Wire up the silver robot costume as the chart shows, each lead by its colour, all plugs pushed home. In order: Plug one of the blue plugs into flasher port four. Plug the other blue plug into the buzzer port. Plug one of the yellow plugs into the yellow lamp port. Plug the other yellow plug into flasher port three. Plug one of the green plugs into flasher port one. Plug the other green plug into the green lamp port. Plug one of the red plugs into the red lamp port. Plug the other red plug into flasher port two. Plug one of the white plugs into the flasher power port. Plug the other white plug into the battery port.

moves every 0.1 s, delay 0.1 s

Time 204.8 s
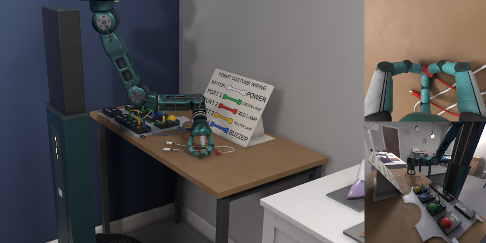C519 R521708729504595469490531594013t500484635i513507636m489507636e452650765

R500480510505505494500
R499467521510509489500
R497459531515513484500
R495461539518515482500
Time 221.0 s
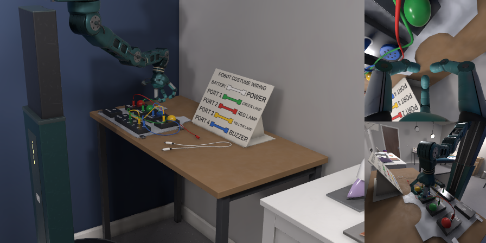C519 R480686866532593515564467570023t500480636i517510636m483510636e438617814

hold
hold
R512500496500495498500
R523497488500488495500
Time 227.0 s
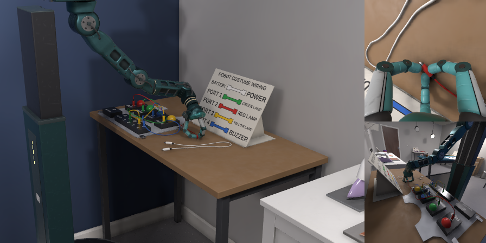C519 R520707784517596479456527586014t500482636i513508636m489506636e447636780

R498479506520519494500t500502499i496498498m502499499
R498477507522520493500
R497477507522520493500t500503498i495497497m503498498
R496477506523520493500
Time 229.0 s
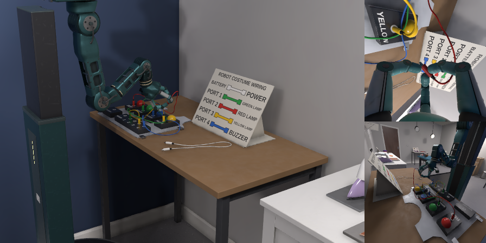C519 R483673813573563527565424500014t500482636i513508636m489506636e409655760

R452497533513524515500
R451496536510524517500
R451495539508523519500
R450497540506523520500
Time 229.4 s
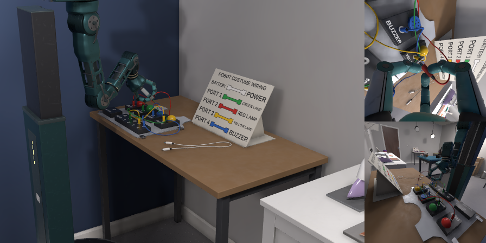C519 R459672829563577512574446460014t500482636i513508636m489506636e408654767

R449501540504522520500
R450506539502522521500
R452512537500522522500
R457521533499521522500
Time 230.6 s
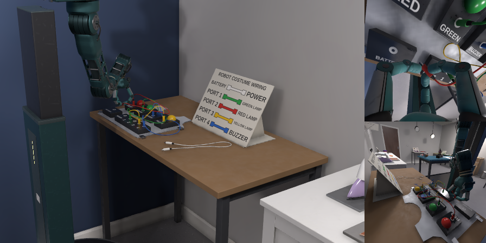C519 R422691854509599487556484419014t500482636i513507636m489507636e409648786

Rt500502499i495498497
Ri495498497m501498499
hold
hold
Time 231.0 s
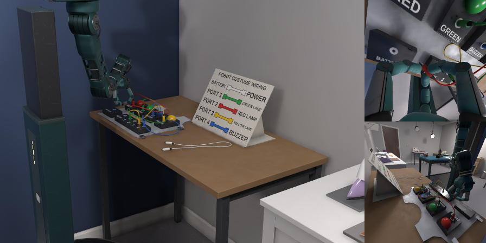C519 R422691854509599487555485418014t500482636i513507636m488507636e409649786

R498510500t500503498i494498496m502498498
R497519500t500505497i492496494m504496497
R497522500499500500500i491496494m504496497
R498517502i491496494m504496497
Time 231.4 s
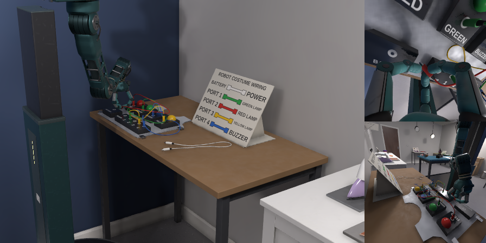C519 R421697854509599487555484418014t500483636i513507636m489507636e408649785

R497511505i491496494m504496497
R496506507i491496494m504496497
R495501508501500501500i491496494m504496497
R494498509502500502500i490496493m506496497
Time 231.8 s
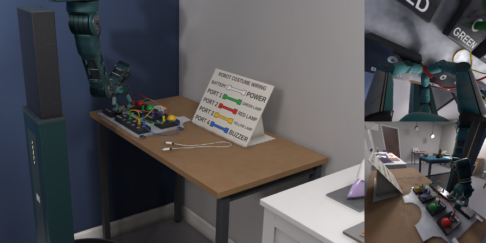C519 R420700856509599486555484418012t500485635i513507636m489507636e408649786

R493497509505500503500t500503498m508495494
R493496508507500504500i490494493m509495493
R494496507508500505500
hold
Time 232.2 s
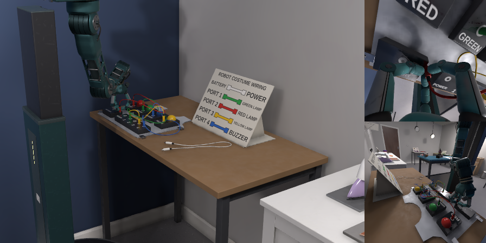C519 R417698860503600495556494417010t500488633i512507636m489507636e408649785

Rt500503500i488493493m511494493
R500500501500500500500t500504499
Rt500504498
R499501501i488493492m512493492
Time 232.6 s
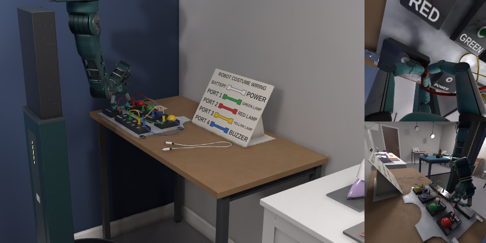C519 R417698860503600496556496417009t500488634i512507637m489507637e408649785

Rt500504498
hold
hold
R498501503501500501500i487493491
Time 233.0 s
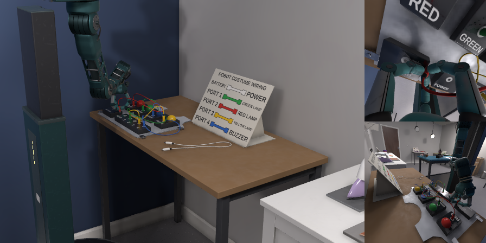C519 R417698860503600496556495417009t500489634i512507637m489507637e408649785

R496502505502500502500
R497499504503500502500t500504497
R498494503
R499488502502500501500t500505496
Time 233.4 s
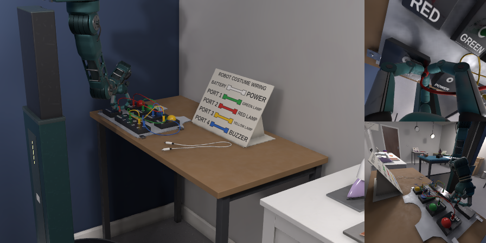C519 R417697860501600499556499417009t500488635i512507637m489507637e408650784

R501482499501502500500
R507478490501505499500
R513473482501508498500t500504498
R517472477501510498500
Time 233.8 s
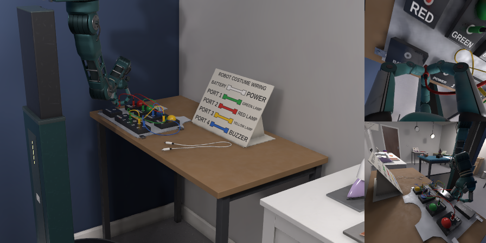C519 R419688857502600501550500414007t500489633i511506637m490506637e408650781

R520475475501512498500
R524485476500514499500
R529496477500515500500
R532503478500515500500
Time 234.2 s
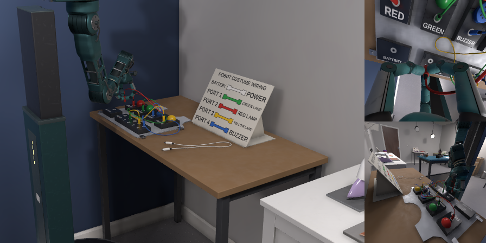C519 R428681848503600502535501406007t500489633i511506637m490506637e409652776

R532505475500514500500
R527507471500513501500
R520511468500512501500
R511515468499510501500
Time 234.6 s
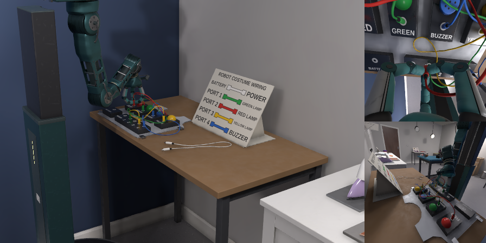C519 R440684837502600502516502401007t500489633i511506637m490506637e410654769

R504518471498508501500
R499517477498506501500
R498514484499504501500
R498511489
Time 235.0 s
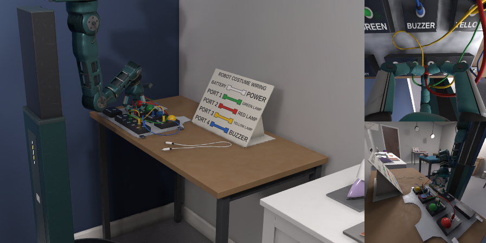C519 R442690826500600500505500400007t500489633i511506637m490506637e405655760

R499508494500501500500
R499504496
R499502498
hold
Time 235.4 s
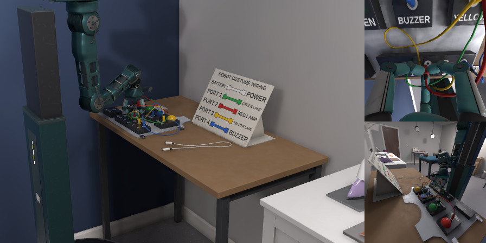C519 R441693823500600500503500400007t500489633i511506637m490506637e403656756

hold
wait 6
R501502498500500501500
R501504497499500502500
R501506496
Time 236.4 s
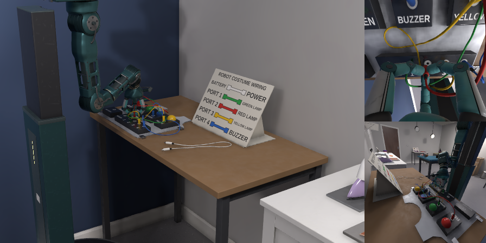C519 R441694823499600500503500400007t500489633i511506637m490506637e402656756

R501506497500500501500
R500506498500500501500
R500505500
R500505500
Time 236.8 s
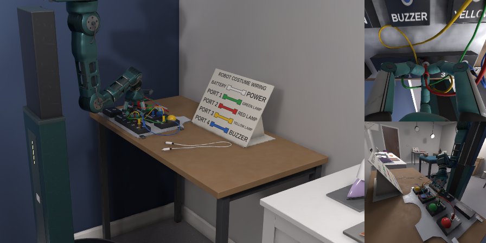C519 R441696822497600499503499400007t500489634i511506636m490506637e402656756

R500506500
hold
hold
hold
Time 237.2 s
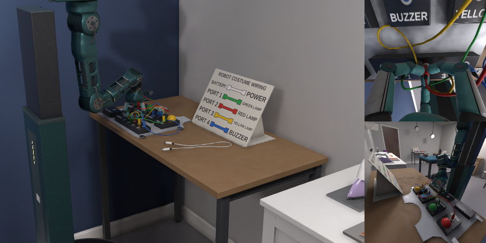C519 R441697822498600499503500400007t500489633i511506636m490506636e402656756

R499505499500500499500t500508495i483490486m516491486
R499507499t500512492i478487480m521488480
R499508499500500499500m522487480
R499509500t500512492
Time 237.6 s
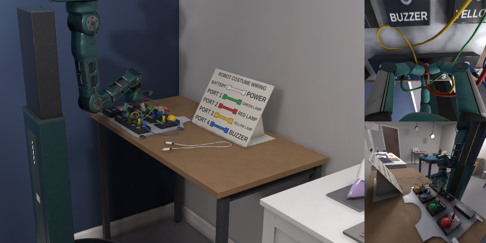C519 R441698822499600500503500400007t500489633i511506636m490506636e402656755

R499511500
R500511500
R500508500
hold
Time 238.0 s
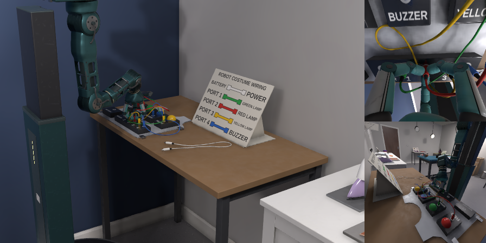C519 R441699822499600500503500400007t500489633i511506636m490506636e401656755

hold
hold
R500504500t500511493i479488482m520488482
R500501500t500505497i488493490m512493490
R500500500t500496502i500500498m499500498
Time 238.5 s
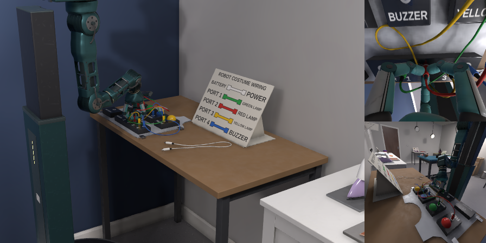C519 R441699822499600500503500400007t500489633i511506636m490506636e401656755

Rt500493503i504502500m495503500
Rt500492503i505503500m494503500
Rt500495502i505503501m494503501
Rt500499501i502501501
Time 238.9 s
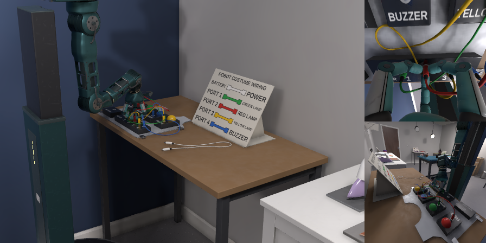C519 R441699822499600500503500400016t500483636i514508636m487508636e401656755

Rm497502501
hold
hold
R500493499t500497500i502501500m496502501
R500485500
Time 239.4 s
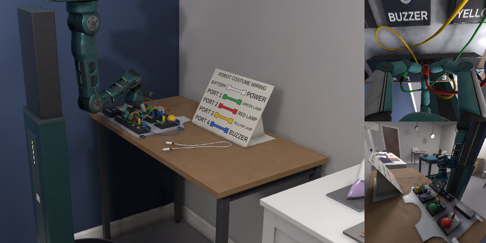C519 R441699822499600500503500400021t500482637i516509637m483510636e401656755

R500472500m497502500
R502463497500501500500
R512460484499503501500
R522465468498505501500m502499500
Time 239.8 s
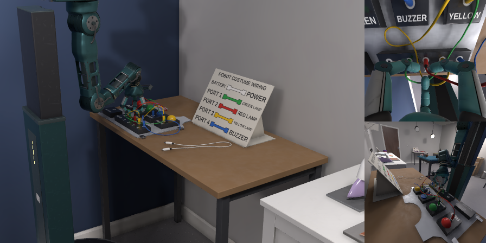C519 R441688821499600500503500400026t500479637i518510637m480512637e403656757

R530479454496507501500i501500499
R534494446495508501500
R535504443495508501500
R535507443496508501500
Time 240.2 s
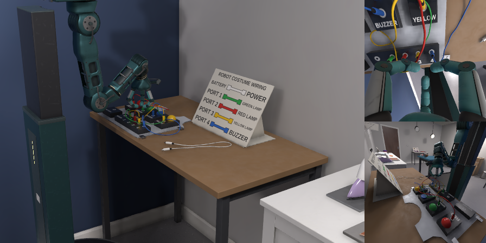C519 R453678804497600496493496400026t500479637i518510636m481511637e407655758

R536509443496508501500
R536510444496507500500
R536511444497507500500
R535512443498506500500
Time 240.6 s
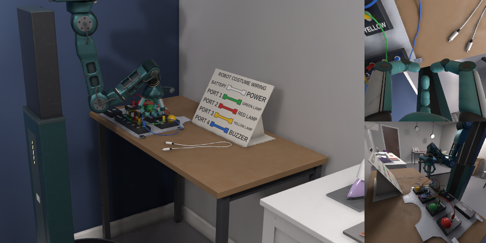C519 R468682780495600492482492402026t500479637i518511636m482511637e411655755

R534513445498506500500
R531514448498505500500
R524514458499504500500
R518513468499503499500
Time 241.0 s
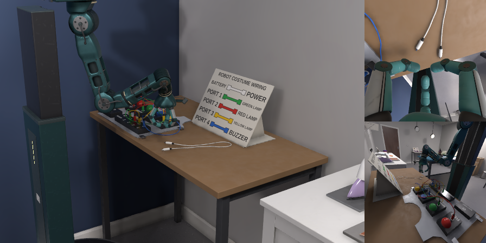C519 R481687757494599491474490404026t500479637i518511636m482511637e420653751

R512510479499502499500
R507507488
R503505494
hold
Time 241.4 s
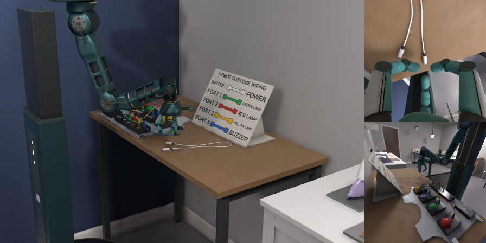C519 R487691747494599491471490405026t500479637i518511636m482511637e424652748

R501501499
hold
hold
hold
R498506500500501504500
